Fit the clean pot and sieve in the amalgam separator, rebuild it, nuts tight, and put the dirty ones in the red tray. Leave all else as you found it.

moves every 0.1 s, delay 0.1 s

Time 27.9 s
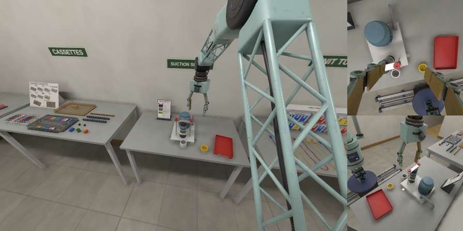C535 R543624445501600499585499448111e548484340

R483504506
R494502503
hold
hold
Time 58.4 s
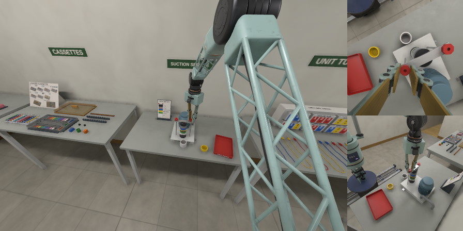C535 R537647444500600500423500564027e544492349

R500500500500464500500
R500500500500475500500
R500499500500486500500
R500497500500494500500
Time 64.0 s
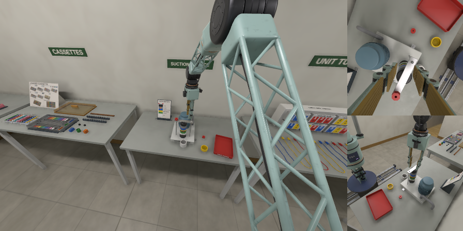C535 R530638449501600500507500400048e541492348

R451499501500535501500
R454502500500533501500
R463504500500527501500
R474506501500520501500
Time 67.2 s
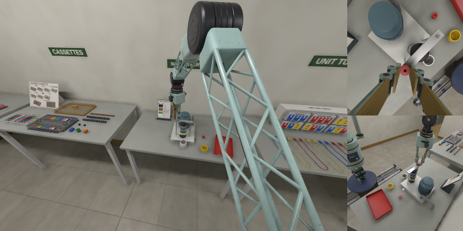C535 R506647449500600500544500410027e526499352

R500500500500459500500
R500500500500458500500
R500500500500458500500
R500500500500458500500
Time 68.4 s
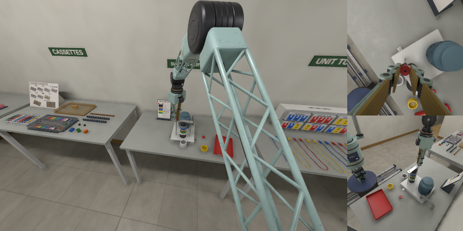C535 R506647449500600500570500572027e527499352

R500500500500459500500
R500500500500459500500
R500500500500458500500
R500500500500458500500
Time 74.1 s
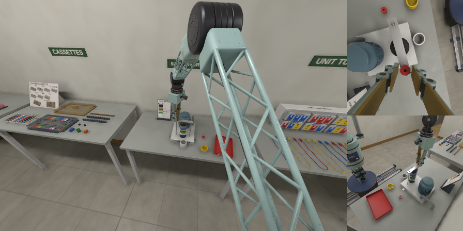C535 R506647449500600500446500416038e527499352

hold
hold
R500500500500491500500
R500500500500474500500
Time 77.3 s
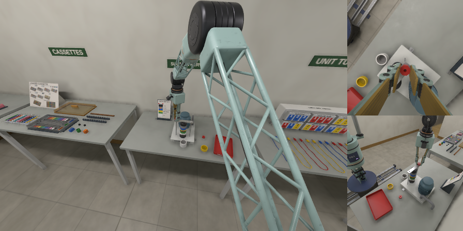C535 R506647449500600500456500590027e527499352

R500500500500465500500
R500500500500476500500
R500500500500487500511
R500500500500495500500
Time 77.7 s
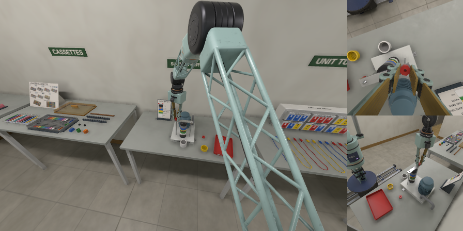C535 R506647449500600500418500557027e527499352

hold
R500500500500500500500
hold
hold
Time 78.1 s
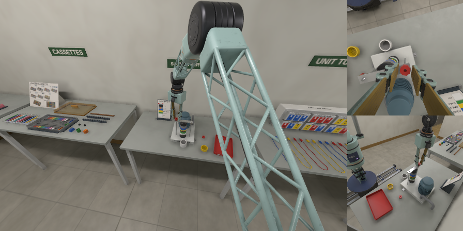C535 R506647449500600500415500553038e527499352

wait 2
R500500500500517500500
R500500500500534500500
R500500500500541500500
R500500500500542500500
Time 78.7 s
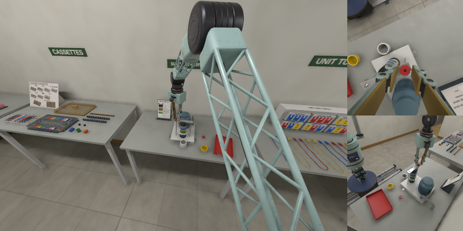C535 R506647449500600500431500572038e527499352

R500500500500542500500
R500500500500542500500
R500500500500541500500
R500500500500541500500
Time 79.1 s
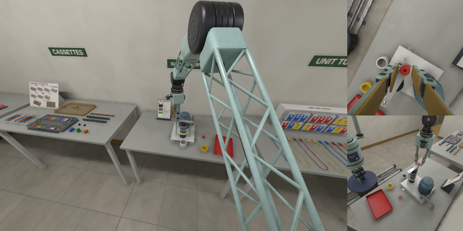C535 R506647449500600500485500599038e527499352

R500500500500541500500
R500500500500542500500
R500500500500542500500
R500500500500541500500
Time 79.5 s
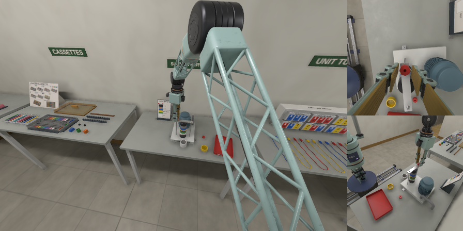C535 R506647449500600500538500593038e527499352

R500500500500541500500
R500500500500542500500
R500500500500542500500
R500500500500541500500
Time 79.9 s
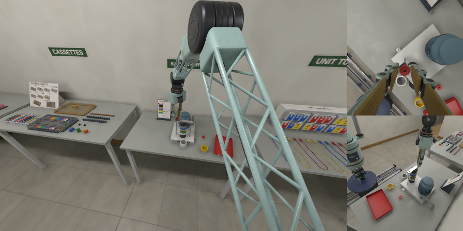C535 R506647449500600500588500547038e527499352

R500500500500541500500
R500500500500541500500
R500500500500541500500
R500500500500542500500
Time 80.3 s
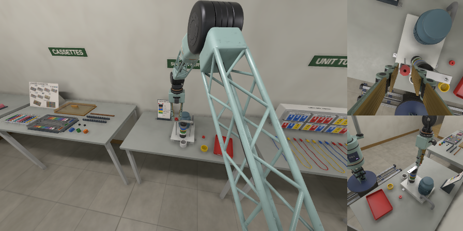C535 R506647449500600500600500495038e527499352

R500500500500542501500
R500500500500541501500
R500500500500541500500
R499500500500542500500
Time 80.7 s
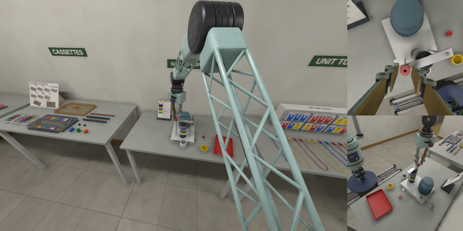C535 R506647449500600500574500433038e527499352

R500500500500542500500
R501500500500541500500
R500500500500541500500
R499500500500542500500
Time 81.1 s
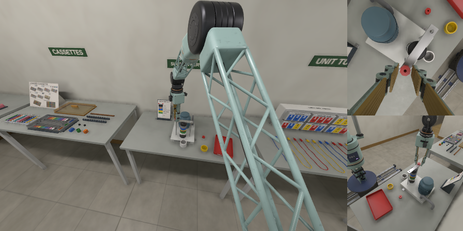C535 R506647449500600500522500402038e527499352

R500500500500542500500
R500500500500539500500
R500500500500529500500
R500500500500519500500
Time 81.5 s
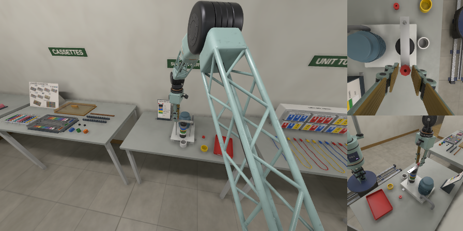C535 R506647449500600500462500407038e527499352

R500500500500509500500
hold
hold
R500500500500499500478
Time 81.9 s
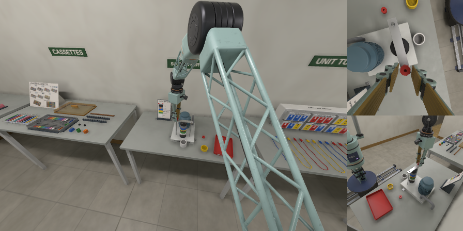C535 R506647449500600500446500416038e527499352

hold
hold
hold
hold
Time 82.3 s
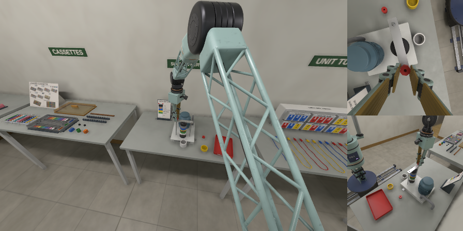C535 R506647449500600500447500415027e527499352

hold
R500500500500498500500
R500500500500483500500
R500500500500467500500
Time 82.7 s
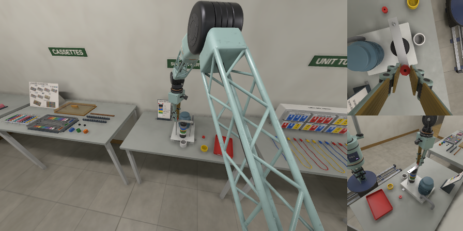C535 R506647449500600500448500415027e527499352

R500500500500460500500
R500500500500459500500
R500500500500458500500
R500500500500458500500
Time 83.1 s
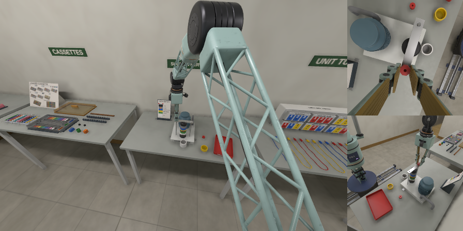C535 R506647449500600500506500400027e527499352

R500500500500459500500
R500500500500459500500
R500500500500458500500
R500500500500458500500
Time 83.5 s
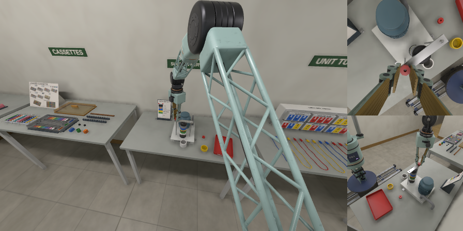C535 R506647449500600500563500422027e527499352

R500500500500459500500
R500500500500459500500
R500500500500458500500
R500500500500458500500
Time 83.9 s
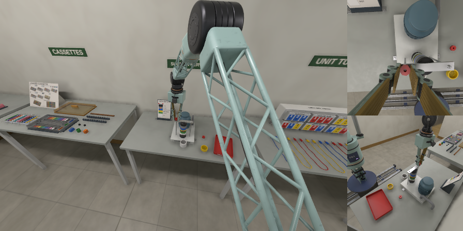C535 R506647449500600500596500473027e527498352

R500500500500459500500
R500500500500459500500
R500500500500458500500
R500500500500458500500
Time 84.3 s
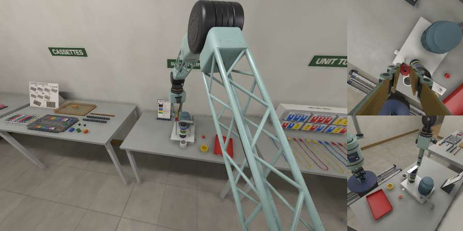C535 R506647449500600500594500533027e527498352

R500500500500458500500
R500500500500459500500
R500500500500459500500
R500500500500458500500
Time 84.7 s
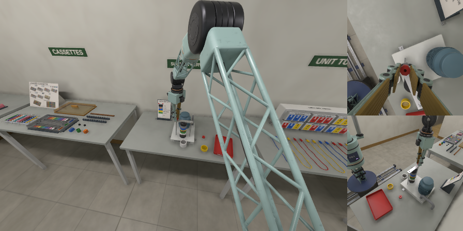C535 R506647449500600500558500581027e527498352

R500500500500458500500
R500500500500459500500
R500500500500459500500
R500500500500458500500
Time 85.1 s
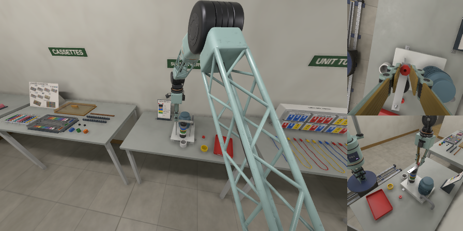C535 R506647449500600500501500600027e527499352

R500500500500458500500
R500500500500458500500
R500500500500459500500
R500500500500461500500
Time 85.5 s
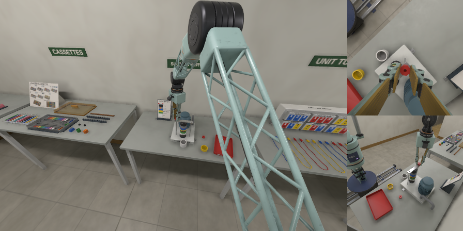C535 R506647449500600500442500582027e527499352

R500500500500470500500
R500500500500481500511
R500500500500491500500
hold
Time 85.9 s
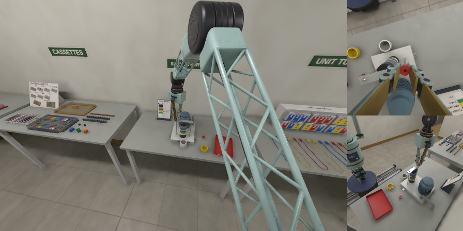C535 R506647449500600500416500554027e527499352

hold
hold
hold
R500500500500517500500
R500500500500534500500
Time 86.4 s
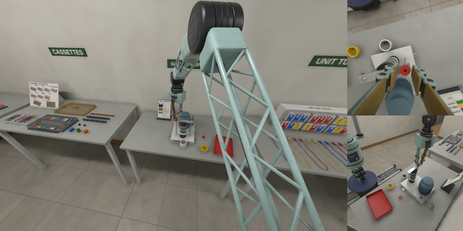C535 R506647449500600500415500553038e527499352

R500500500500542500500
R500500500500542500500
R500500500500542500500
R500500500500541500500
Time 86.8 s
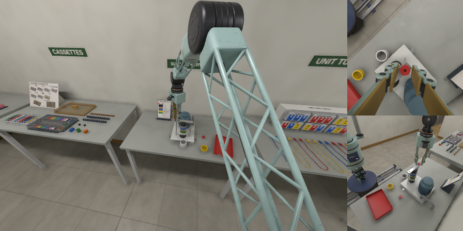C535 R506647449500600500456500590038e527499352

R500500500500541500500
R500500500500542500500
R500500500500542500500
R500500500500541500500
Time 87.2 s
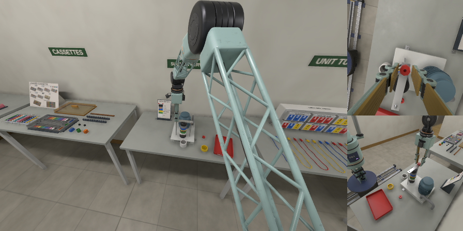C535 R506647449500600500516500599038e527499352

R500500500500541500500
R500500500500542500500
R500500500500542500500
R500500500500541500500
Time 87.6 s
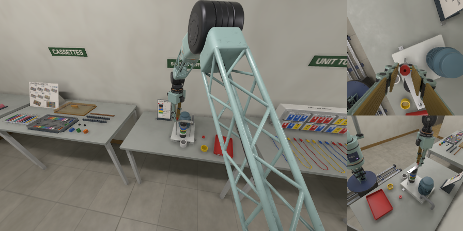C535 R506647449500600500564500577038e527498352

R500500500500541500500
R500500500500542500500
R500500500500542500500
R500500500500541500500
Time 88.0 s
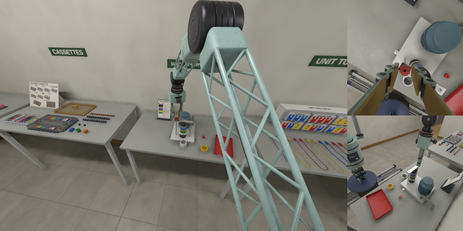C535 R506647449500600500597500526038e527498352

R500500500500541500500
R500500500500541500500
R500500500500542500500
R500500500500542500500
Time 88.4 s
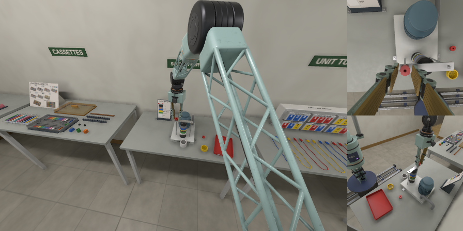C535 R506647449500600500594500465038e527499352

R500500500500541501500
R500500500500541501500
R500500500500542500500
R500500500500542500500
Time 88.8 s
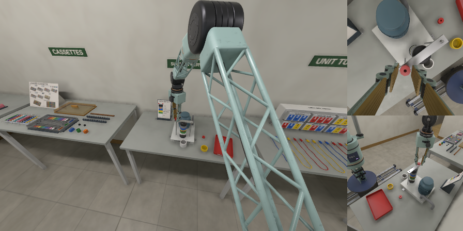C535 R506647449500600500557500418038e527499352

R500500500500541500500
R500500500500541500500
R499500500500542500500
R500500500500540500500
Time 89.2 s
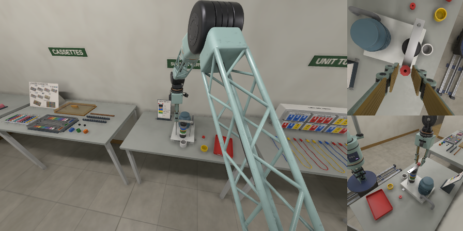C535 R506647449500600500499500400038e527499352

R500500500500530500500
R500500500500518500500
R500500500500508500500
hold
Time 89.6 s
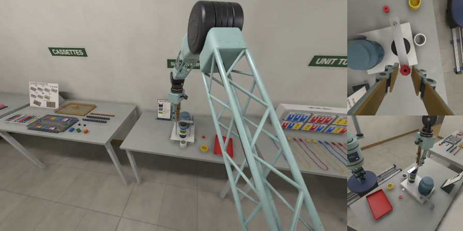C535 R506647449500600500448500414038e527499352

R500500500500500500500
R500500500500500500478
hold
hold
hold
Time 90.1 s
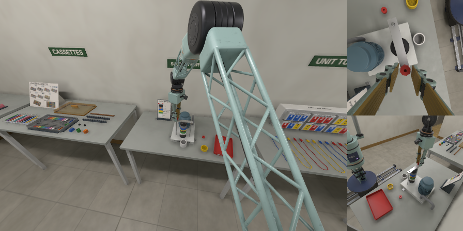C535 R506647449500600500446500416034e527499352

R500500500
hold
R500500500500497500500
R500500500500483500500
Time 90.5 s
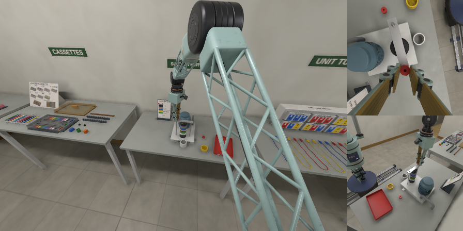C535 R506647449500600500446500416027e527499352

R500500500500468500500
R500500500500460500500
R500500500500458500500
R500500500500458500500
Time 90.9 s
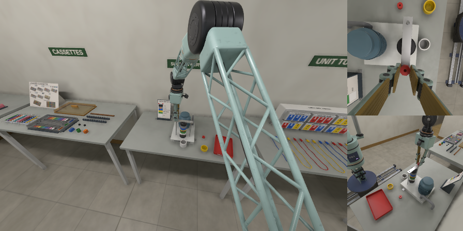C535 R506647449500600500475500403027e527499352

R500500500500459500500
R500500500500459500500
R500500500500459500500
R500500500500458500500
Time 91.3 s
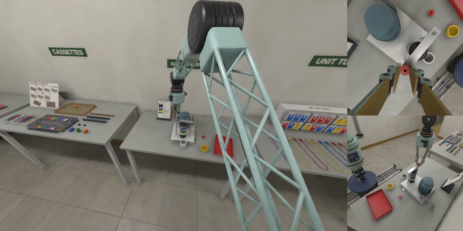C535 R506647449500600500543500410027e527498352

R500500500500458500500
R500500500500459500500
R500500500500459500500
R500500500500459500500
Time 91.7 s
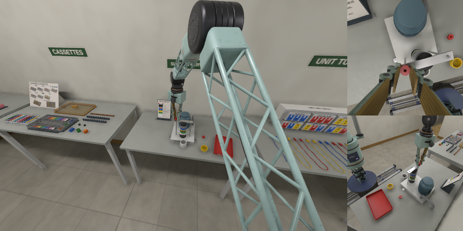C535 R506647449500600500587500451027e527498352

R500500500500459500500
R500500500500458500500
R500500500500458500500
R500500500500459500500
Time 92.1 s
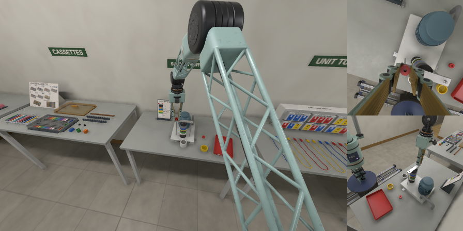C535 R506647449500600500600500510027e527498352

R500500500500459500500
R500500500500458500500
R500500500500458500500
R500500500500459500500
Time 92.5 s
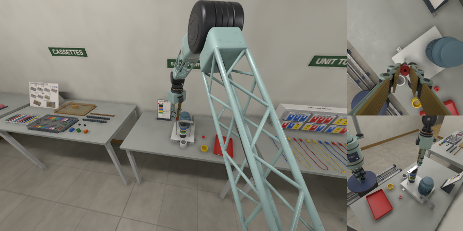C535 R506647449500600500576500565027e527498352

R500500500500459500500
R500500500500459500500
R500500500500458500500
R500500500500458500500
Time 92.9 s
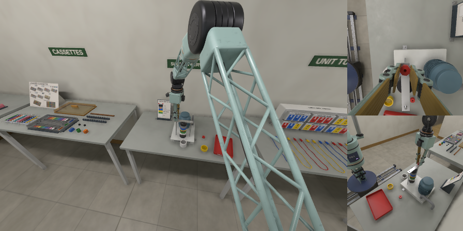C535 R506647449500600500525500597027e527499352

R500500500500459500500
R500500500500459500500
R500500500500459500500
R500500500500458500500
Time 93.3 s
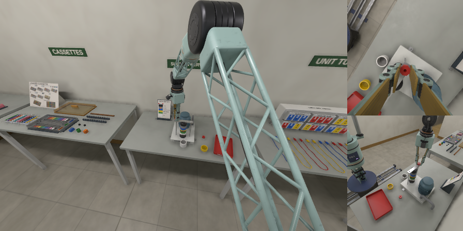C535 R506647449500600500464500593027e527499352

R500500500500458500500
R500500500500459500500
R500500500500459500500
R500500500500466500500
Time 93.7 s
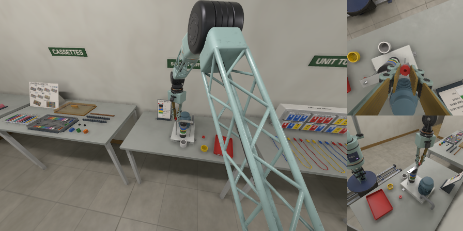C535 R506647449500600500417500556027e527499352

R500500500500477500500
R500499500500488500500
R500497500500495500500
R500497500
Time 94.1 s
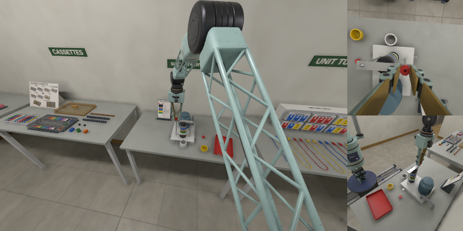C535 R506646449500600500402500522027e527498352

R500498500
hold
hold
R500491499500501500500
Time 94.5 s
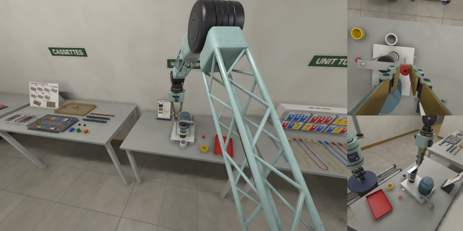C535 R506646449500600500402500521027e527498352

R499482497500502500500
R495481490500503500500
R491490481500505500500
R487504470499508500500
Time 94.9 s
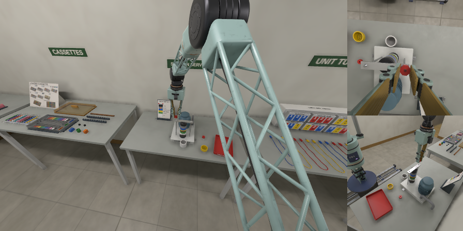C535 R504640446500600500403500524027e527495348

R484514463499511500500
R483528462499514500500
R484536464499516500500
R486541469499517500500
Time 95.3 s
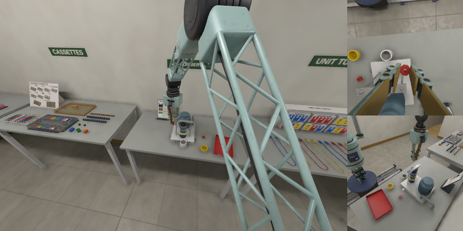C535 R499646433500600501408500538027e523489342

R488544473499517500500
R491547478499517501500
R493550482500517501500
R494552486500516501500
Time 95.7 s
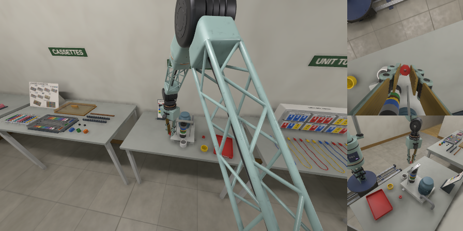C535 R493667421500600500422500563027e517493345

R495551489500515500500
R497551493500514500500
R498549496501512500500
R499541497501509501500
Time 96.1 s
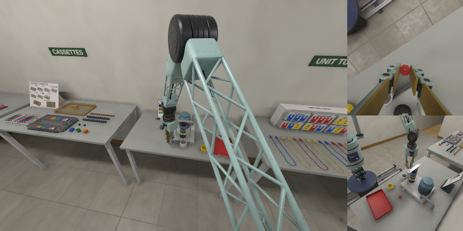C535 R491686417501600499436501577027e512505353

R500529498501506501500
R500519499
R500513500
R500507500
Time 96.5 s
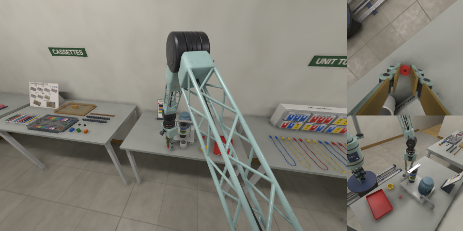C535 R491701416500600500444500583027e510514359

hold
hold
R500501500500500500510
R500501500500500500506
